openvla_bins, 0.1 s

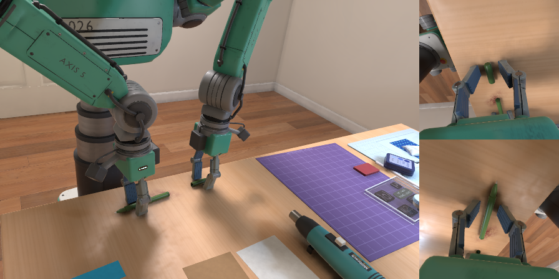R -149 130 677, -7 86 50, -60 -43 67, 33. L -16 93 774, -18 89 41, 60 43 -67, 33. Camera 1213, 11 -87 -47

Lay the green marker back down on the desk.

128 126 127 128 128 128 73 129 126 127 128 128 128 75
